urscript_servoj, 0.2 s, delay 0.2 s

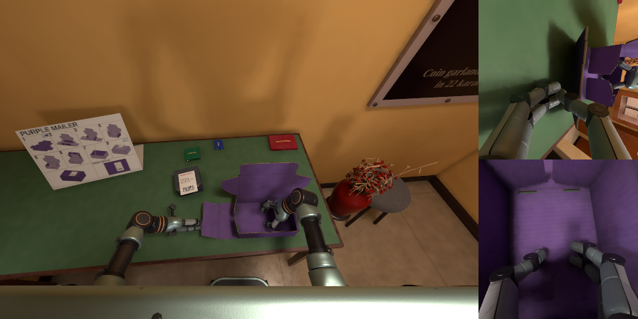R joints -3 -2 87 25 -81 -5, 411 -115 22, 7 45 -89, 100 0 8, 35, tips 0 -27 145, 12 26 147, -12 25 146. L joints -11 16 82 70 -68 75, 374 175 23, 20 -74 -65, 3 -65 76, 0, tips 0 4 144, 12 -4 146, -12 -3 146. Torso joints 883. Base. Head 0 53. Camera 124 2 817, 60 0 -80, 0 -100 0
servoj([-0.0522, -0.0413, 1.5234, 0.4376, -1.4089, -0.0789]) # right
rq_move(184) # right
set_thumb([0.000, -0.027, 0.145]) # right
set_index([0.012, 0.026, 0.147]) # right
set_middle([-0.012, 0.025, 0.146]) # right
servoj([-0.1994, 0.2807, 1.4339, 1.2206, -1.1893, 1.3042]) # left
rq_move(255) # left
set_thumb([0.000, 0.004, 0.144]) # left
set_index([0.012, -0.004, 0.146]) # left
set_middle([-0.012, -0.003, 0.146]) # left
set_torso([0.883])
set_base([0.000, 0.000, 0.0000])
set_head([0.0014, 0.9236])

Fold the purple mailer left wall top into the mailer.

servoj([-0.0488, -0.0402, 1.5041, 0.4388, -1.4047, -0.0803]) # right
rq_move(179) # right
set_thumb([0.000, -0.027, 0.146]) # right
set_middle([-0.012, 0.028, 0.148]) # right
servoj([-0.2001, 0.1757, 1.4651, 1.1025, -1.1850, 1.3457]) # left
set_thumb([0.000, 0.003, 0.144]) # left
set_index([0.012, -0.005, 0.146]) # left
set_middle([-0.012, -0.002, 0.147]) # left
set_base([0.000, 0.000, 0.0002])
